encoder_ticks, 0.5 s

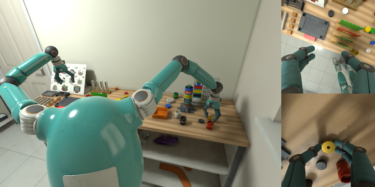R joints 119 71 140 78 48 50 -127, 223 -720 22, 0 -1 -100, -89 -46 0, 34, tips 0 -26 146, 12 24 147, -12 25 147. L joints 102 69 -56 91 -86 99 -53, 546 245 284, 25 -5 -97, -16 -99 1, 70, tips 0 44 145, 12 -43 146, -12 -43 146. Torso joints 461. Base. Camera -528 -148 708, 87 -11 -49, -16 -99 -6
3402,2858,3641,2933,2597,2621,605,34,0,-26,146,12,24,147,-12,25,147,3209,2834,1408,3086,1065,3173,1450,70,0,44,145,12,-43,146,-12,-43,146,461,0,0,2048

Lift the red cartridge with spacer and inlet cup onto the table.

3468,2806,3557,2982,2616,2653,684,75,0,-46,146,12,45,147,-12,45,147,3208,2834,1408,3086,1065,3172,1449,70,0,44,146,12,-42,146,-12,-42,146,461,0,0,2048
